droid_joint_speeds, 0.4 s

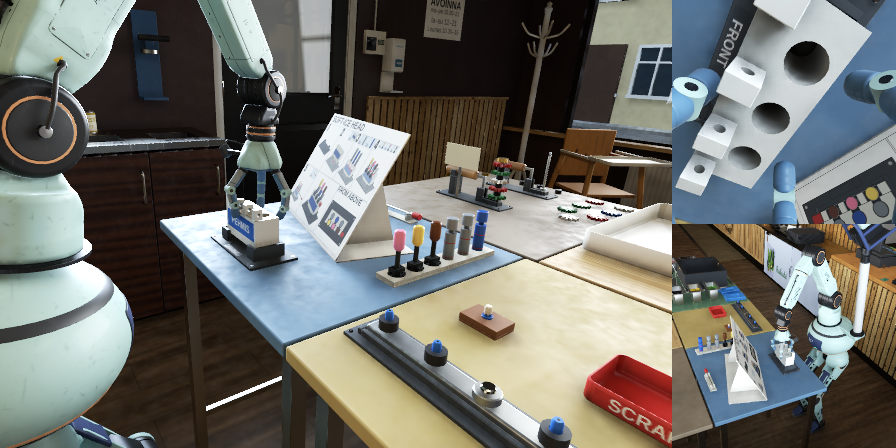R joints -13 20 119 -2 35 21, 380 98 89, -4 0 -100, 99 -11 -4, 88, tips 0 -53 147, 44 26 146, -44 26 146. Torso joints 256. Base. Camera -114 -675 378, 65 69 -33, 74 -67 4

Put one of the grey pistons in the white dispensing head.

[-0.01, -0.16, -0.04, 0.01, 0.20, 0.00, 0.38, 0.000, 0.000, 0.000, 0.000, 0.000, 0.000, 0.000, 0.000, 0.000, 0.000, 0.000, 0.000, 0.000]
